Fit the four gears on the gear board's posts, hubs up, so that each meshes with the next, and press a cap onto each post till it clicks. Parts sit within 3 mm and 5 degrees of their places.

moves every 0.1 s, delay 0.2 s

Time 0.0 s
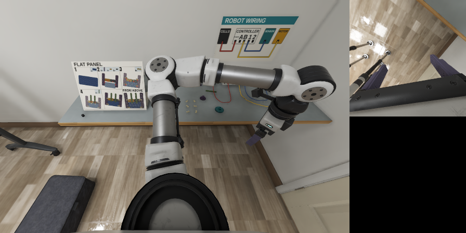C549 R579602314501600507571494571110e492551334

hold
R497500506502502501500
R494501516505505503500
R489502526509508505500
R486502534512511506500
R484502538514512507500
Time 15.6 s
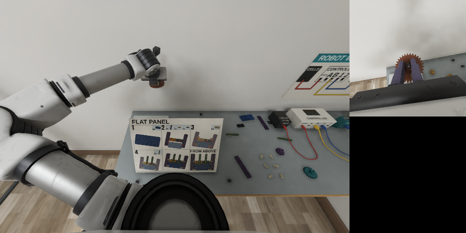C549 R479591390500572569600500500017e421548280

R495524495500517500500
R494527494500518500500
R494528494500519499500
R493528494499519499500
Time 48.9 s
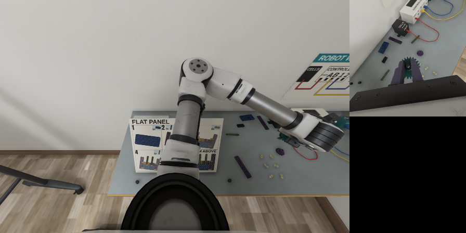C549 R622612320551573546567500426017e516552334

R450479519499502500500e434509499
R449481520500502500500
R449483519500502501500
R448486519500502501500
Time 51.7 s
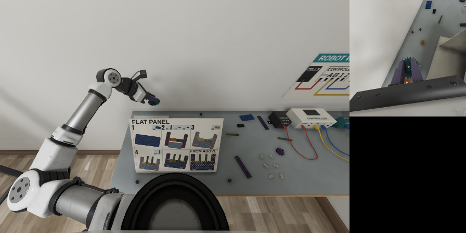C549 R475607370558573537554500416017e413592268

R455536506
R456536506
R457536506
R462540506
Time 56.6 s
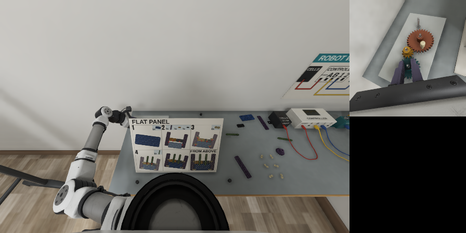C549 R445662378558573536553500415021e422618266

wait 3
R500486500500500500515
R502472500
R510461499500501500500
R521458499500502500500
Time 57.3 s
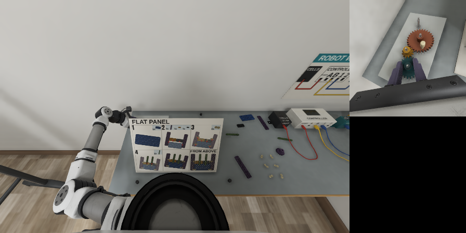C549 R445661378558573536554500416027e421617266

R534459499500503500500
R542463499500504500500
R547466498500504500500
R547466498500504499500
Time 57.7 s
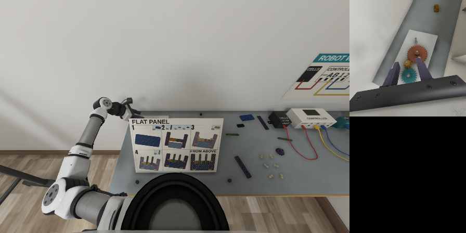C549 R453645378558573535552500414042e418611266

R547466498500504499500
R547466498500505499500
R549467498500505500500
R550469496500505500500
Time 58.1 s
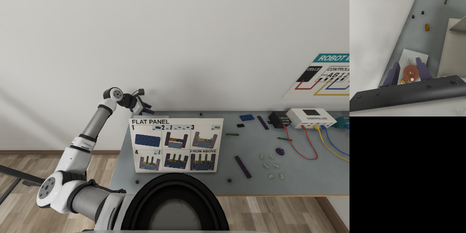C549 R471631377560573532547500412042e417605270

R551471494500504500500
R551474492500504499500
R551477491
R551480491500498500500
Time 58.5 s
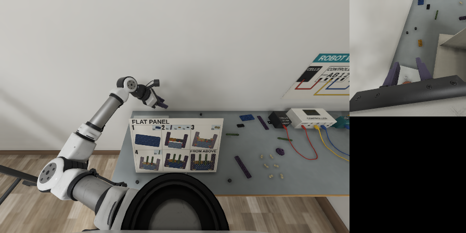C549 R491618375562573528541500409042e418598279

R550483490500491500500e504484516
R548486490500485500500e504483515
R547489489501481500500
R547492488500480500500
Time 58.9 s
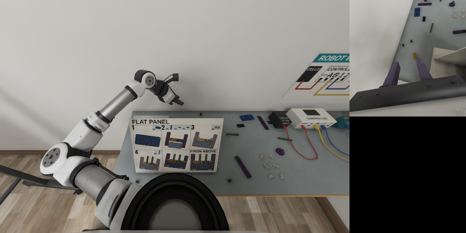C549 R512610371561573530544500410042e420592286

R548494486500480500500
R548496485500480500500
R548498484500480500500e531480544
R548499483500480499500
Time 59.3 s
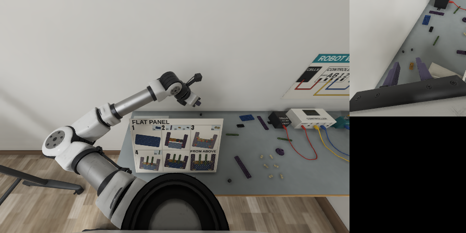C549 R531607366551574545566500425042e424582296

R548499482500480499500
R548500482501480500500
R548502482501480500500
R547504483500480500500
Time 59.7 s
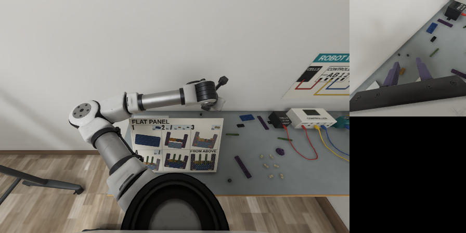C549 R551606358537574557584500445042e439573315

R546506483500480500500
R546508483500481500500
R546511483500481500500e584478517
R545512483500481500500e581467507
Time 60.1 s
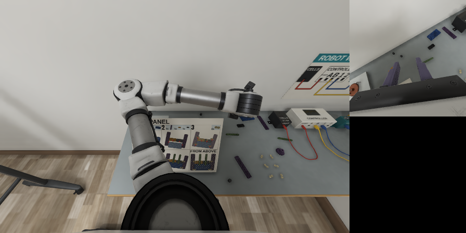C549 R569607351520573565596500471042e469567332

R547514484500487500500e574477501
R550517483500493499500e566496498
R550522484e561496493
R550524485500499500500e557501491
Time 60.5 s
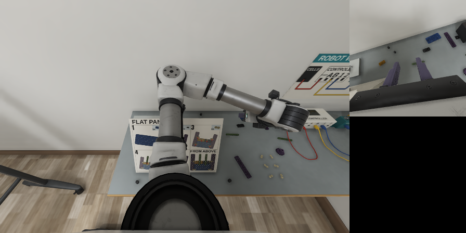C549 R588612344504573568600500494042e501558337

R550525486e553510490
R549528486500499500500
R548530487
R547532488500499499500
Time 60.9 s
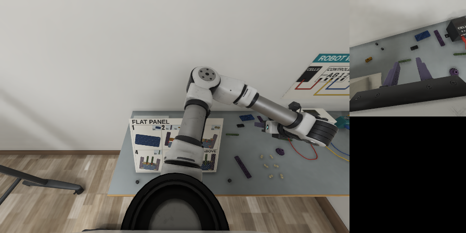C549 R608622338501574568600500497042e525560334

R546533488
R546534489
R546534489499500500500
R546534489500499500500
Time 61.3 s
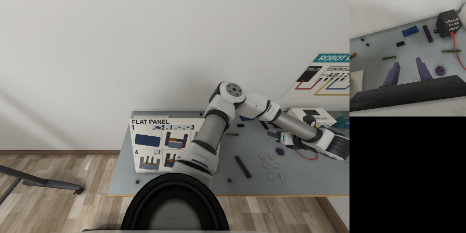C549 R627634333500573568600500500042e545569326

R546533489
R543533489500500499500
R532532494
R519530499
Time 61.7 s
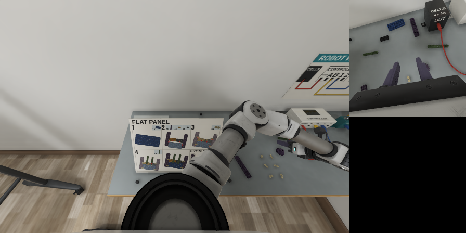C549 R646648328499573568600501501042e563580314

R508527505
R502524507
R500515506
hold
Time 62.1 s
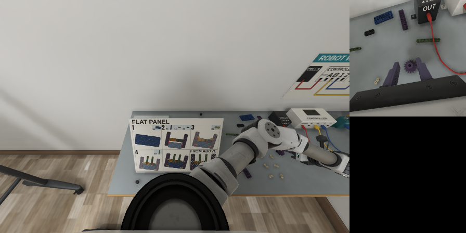C549 R655660327499573568600500501042e571588304

hold
hold
R500506500
R500512500500499500460
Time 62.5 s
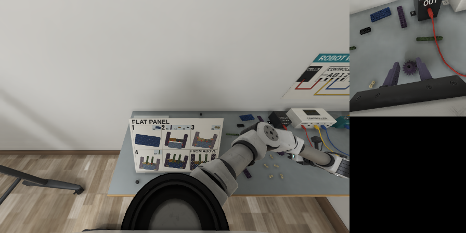C549 R655663328500573568600500501042e571590304

R499513500500499500460
R499509500500500500460
hold
R500501500500500500469
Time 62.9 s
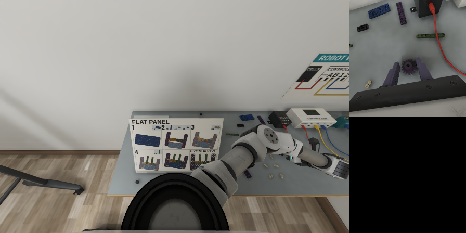C549 R655667328499573568600500502038e571593302

hold
hold
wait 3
R500487500
R499473501
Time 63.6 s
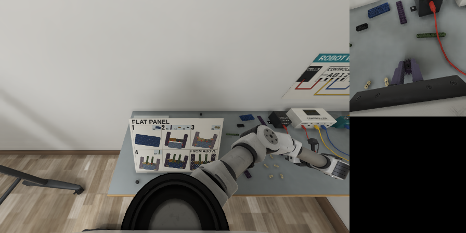C549 R655668328499573568600500501018e571593302

R492461505500502500500
R483459510500503500500
R472459518500504500500
R466462522499505501500
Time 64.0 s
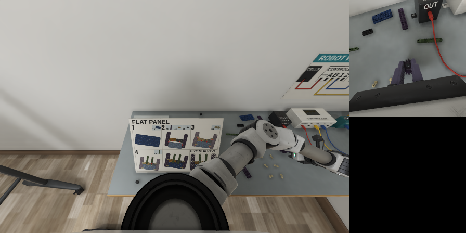C549 R654659329500573568600500500018e569588306

R462464524500506501500
R462465524500507501500
R461466523500507500500
R461466523499506500500
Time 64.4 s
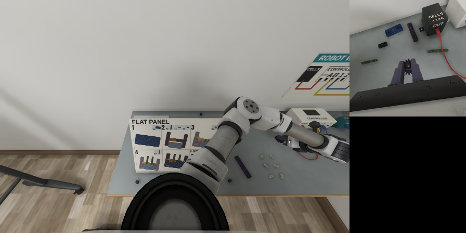C549 R642643337505573568600500493018e554576321

R459467523500506501500
R458469522500506501500e447472516
R456472521500507501500
R454474520500507500500
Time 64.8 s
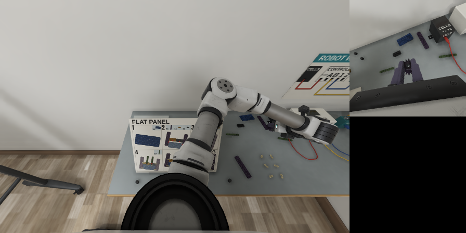C549 R624627347512573567598500482018e529562333

R452476519500510500500
R452479518500513500500
R451482516499515501500
R450485514499516501500
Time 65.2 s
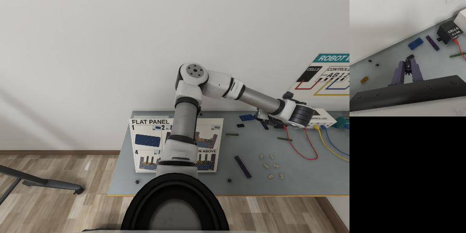C549 R608618354519573565596500473018e510556336

R448488513500516500500e424490483
R447491512500515500500
R446492511500515500500
R447493510499516500500
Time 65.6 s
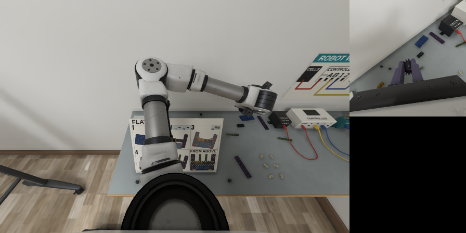C549 R588611360532574560588500452018e480551332

R446495510499516500500
R446496510499516500500e442501459
R446498510500516500500e449503458
R446500510500516500500
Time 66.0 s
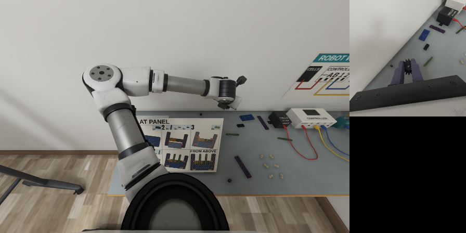C549 R566608364544574551575500434018e451551319

R446504510500516500500
R446506510500516500500
R446509510500514500500
R446511509500513500500
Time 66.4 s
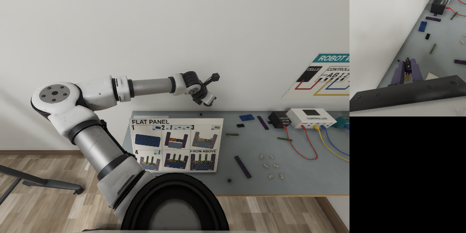C549 R544608369555573540560500420018e432555303

R446515509500512501500
R447517510500511501500
R448519510500511501500
R449521510500511500500
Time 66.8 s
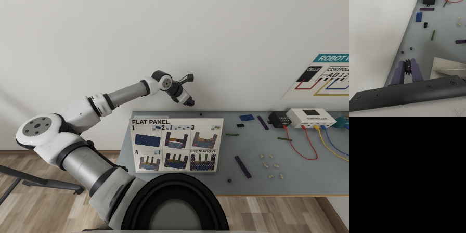C549 R522612373561573530544500410018e421570291

R449522510500511500500
R450523510500511500500
R450523510500511501500
R450525510500510501500
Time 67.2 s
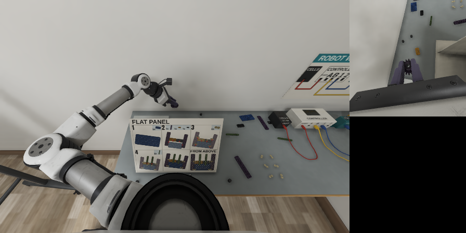C549 R501621377565573521530500405018e418583286

R455530509500509501500
R464538507500508500500
R479545504
R492547502500502501500
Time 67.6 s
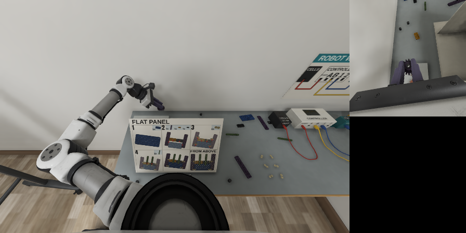C549 R481631382567573511516500401018e420591287

R504538501
R510525501
R509512501
hold
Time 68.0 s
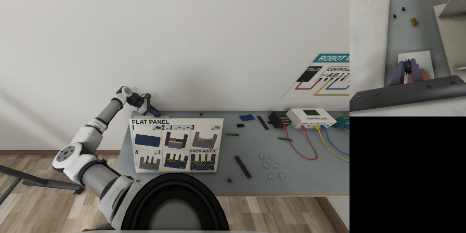C549 R477648383568573508511500401018e422599288

hold
hold
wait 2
Re497483504
R500500501e495465506
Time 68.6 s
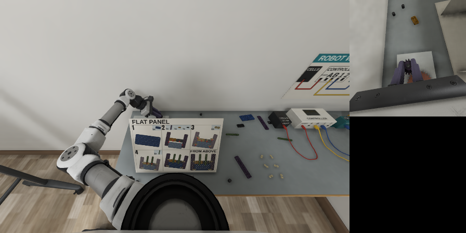C549 R479652383567574508512500401018e423600289

Re496457509
Re499456510
Re502457510
R500499500
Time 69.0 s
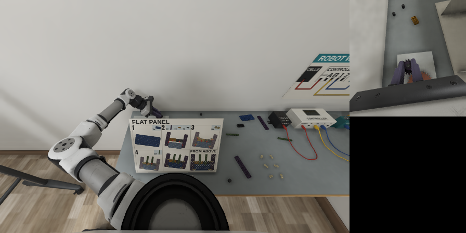C549 R479652383567574508512500401018e422590291

Re508463513
R500500500e511459514
Re514459516
R500499500e515467514
